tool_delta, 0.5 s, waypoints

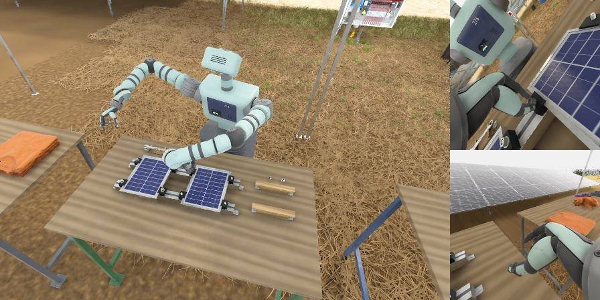R -600 776 955, 22 71 -66, -95 1 -31, 35, tips 13 7 105, 13 71 105, 5 36 62. L -150 887 769, 2 100 6, -44 6 -90, 2, tips 13 -29 104, 15 -49 105, 6 -38 53. Base. Camera 966, 2 70 72, 100 -3 0

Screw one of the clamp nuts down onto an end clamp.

R500500500500499500501i500500500m500500500 L501499500500507608499t501486495i502515494m500501501 B500500500
